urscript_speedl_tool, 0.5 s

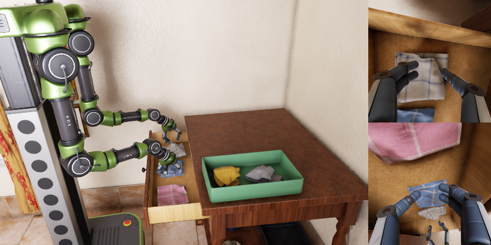R -123 859 1203, -3 90 43, -100 -5 4, 36, tips 0 -27 146, 12 26 146, -12 26 146. L -116 859 1539, 16 97 21, 98 -18 10, 43, tips 0 30 145, 12 -30 146, -12 -30 146. Base. Camera 1542, -2 43 90, 100 5 0

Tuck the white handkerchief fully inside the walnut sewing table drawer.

speedl(in_tool([0.000, 0.000, 0.000, 0.00, 0.00, 0.00]), a=5) # right
rq_move(182) # right
set_thumb([0.000, 0.000, 0.000]) # right
set_index([0.000, 0.000, 0.000]) # right
set_middle([0.000, 0.000, 0.000]) # right
speedl(in_tool([-0.006, 0.015, 0.034, 0.17, -0.01, -0.02]), a=5) # left
rq_move(175) # left
set_thumb([0.000, 0.000, 0.001]) # left
set_index([0.000, 0.002, 0.001]) # left
set_middle([0.000, 0.002, 0.000]) # left
set_base([0.000, 0.000, 0.000])
